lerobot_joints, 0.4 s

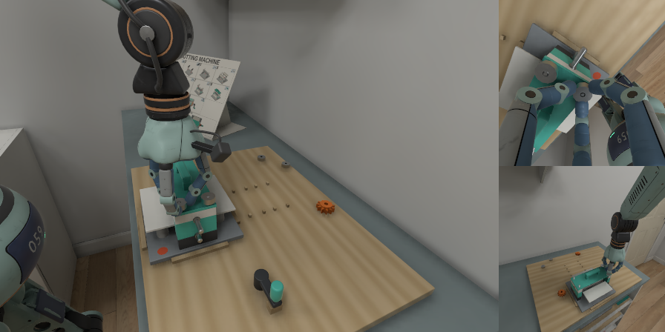R joints 21 17 126 2 32 153, 353 -139 970, -1 -1 -100, -100 -7 1, 18, tips 0 -16 146, 15 9 146, -15 8 146. Torso joints 313. Base. Camera 307 -504 1237, 37 79 -49, 91 -41 3
{"j1.pos": 21.0, "j2.pos": 17.4, "j3.pos": 126.0, "j4.pos": 2.4, "j5.pos": 32.3, "j6.pos": 152.8, "grip.pos": 13, "thumb_x.pos": 0.0, "thumb_y.pos": -16.2, "thumb_z.pos": 146.2, "index_x.pos": 15.5, "index_y.pos": 8.8, "index_z.pos": 146.2, "middle_x.pos": -14.6, "middle_y.pos": 8.3, "middle_z.pos": 146.0, "t1.pos": 312.6, "forward.pos": 0.0, "left.pos": 0.0, "turn_left.pos": 0.0}

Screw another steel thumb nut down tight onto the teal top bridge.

{"j1.pos": 21.1, "j2.pos": 17.3, "j3.pos": 126.0, "j4.pos": 2.8, "j5.pos": 32.2, "j6.pos": 168.7, "grip.pos": 2, "thumb_x.pos": 0.0, "thumb_y.pos": -3.2, "thumb_z.pos": 139.8, "index_x.pos": -1.7, "index_y.pos": -0.2, "index_z.pos": 136.7, "middle_x.pos": 1.2, "middle_y.pos": 0.6, "middle_z.pos": 137.0, "t1.pos": 312.6, "forward.pos": 0.1, "left.pos": 0.0, "turn_left.pos": 0.0}
